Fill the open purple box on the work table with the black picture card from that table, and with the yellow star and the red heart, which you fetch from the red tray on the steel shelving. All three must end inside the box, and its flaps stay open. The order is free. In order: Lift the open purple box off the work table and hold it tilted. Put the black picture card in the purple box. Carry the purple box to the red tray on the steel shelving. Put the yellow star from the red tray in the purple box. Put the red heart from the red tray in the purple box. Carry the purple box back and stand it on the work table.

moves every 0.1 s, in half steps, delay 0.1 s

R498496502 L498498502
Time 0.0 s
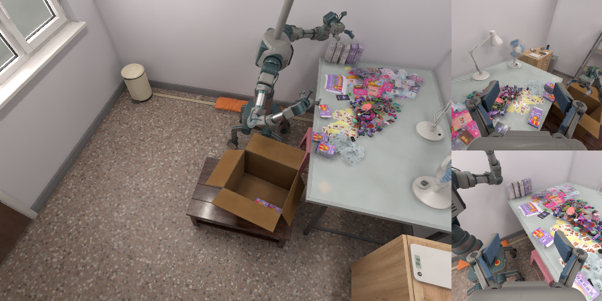C556 R625799549557528577579507439096e537836529 L683753629532510406406489467096e679807732

B500495502
B501484505
B502469510
B503455515
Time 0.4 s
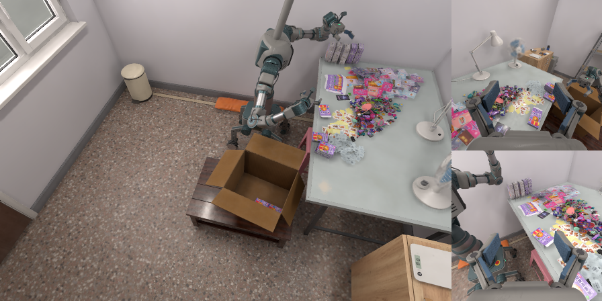C556 R626798546555529578580507441096e537836522 L683753627534509406407488465096e676807727

L491496479 B504446518
B504443519
B504445518
B504453516
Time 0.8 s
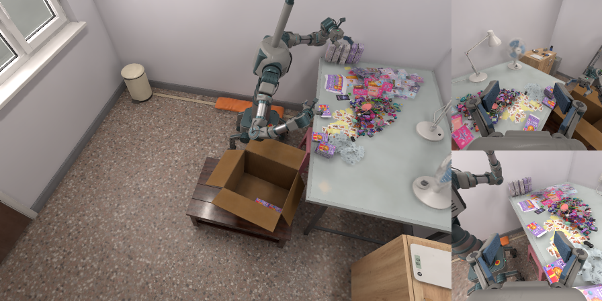C556 R625800522551527581583508445096e539836498 L677753606539510408409489460096e667807709

B503465512
B502480507
hold
hold
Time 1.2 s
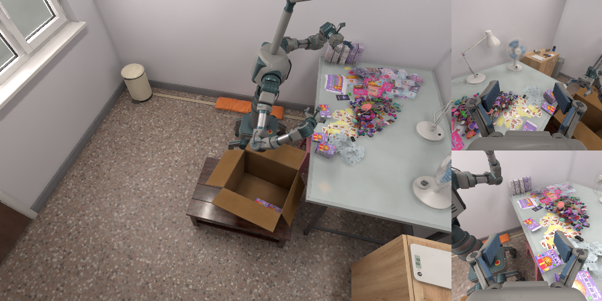C556 R626800514549527583585508447096e540835487 L676753599541510409410489458096e662808704

hold
hold
hold
hold
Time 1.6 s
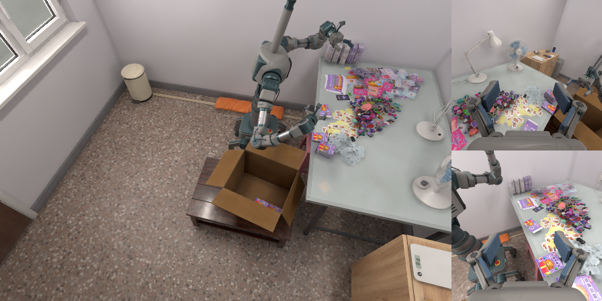C556 R626799517549528582585507447096e540835487 L677753602541510409410489458096e662807703

hold
hold
hold
hold
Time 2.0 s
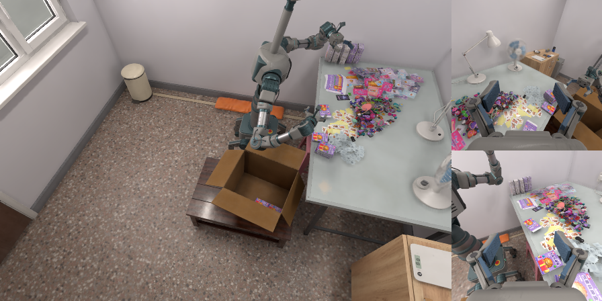C556 R626799515549528583585507447096e540836487 L676753600541510409410489458096e663807702

R498492502 L497494505e497492507 B500500500
R497480503e509492502 L495480503e491460525
R495462503500500498500e513480505 L492460502500500498500e484430537
R495448503e515466503 L493446504e479418535
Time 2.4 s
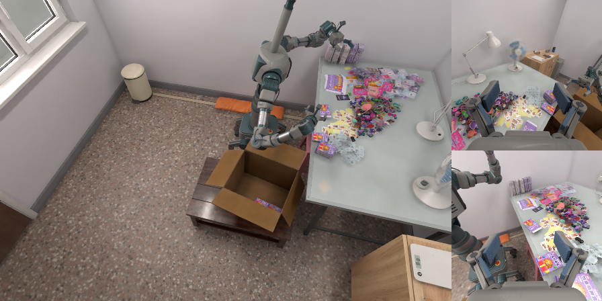C556 R626795515549527583585507447096e542834488 L676749600541510409410489458096e661799707

R497444503e513458501 L495444505e480420529
R500450502e510458500 L501452504e481428523
R502460502e507462503 L504462501e482440520
R500476502500500502500e502470508 L502478502500500502500e482454519
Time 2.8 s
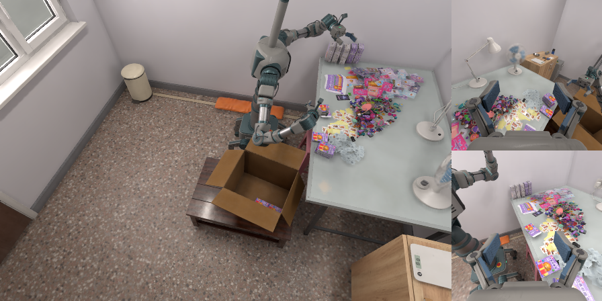C556 R626785515549527583585507447096e543825488 L675739600541509409410490458096e657783712

L503492503e489476513
R498498502 Le495492507
L500500502
hold
